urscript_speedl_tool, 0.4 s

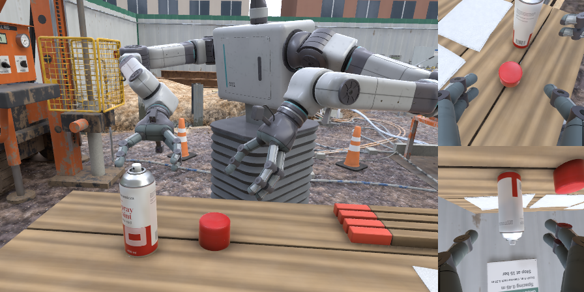R -149 224 588, 3 42 -91, 100 0 3, 100, tips 0 -59 145, 12 58 147, -12 57 147. L 56 238 544, -59 76 -26, -40 0 92, 99, tips 0 59 145, 12 -58 147, -12 -57 147. Camera 371, 1 30 95, 100 -2 0

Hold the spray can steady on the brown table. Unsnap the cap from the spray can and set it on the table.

speedl(in_tool([-0.003, -0.003, 0.003, 0.00, 0.00, 0.00]), a=5) # right
rq_move(52) # right
set_thumb([0.000, 0.000, 0.000]) # right
set_index([0.000, 0.000, 0.000]) # right
set_middle([0.000, 0.000, 0.000]) # right
speedl(in_tool([0.001, 0.003, -0.001, 0.00, 0.00, 0.00]), a=5) # left
rq_move(52) # left
set_thumb([0.000, 0.000, 0.000]) # left
set_index([0.000, 0.000, 0.000]) # left
set_middle([0.000, 0.000, 0.000]) # left
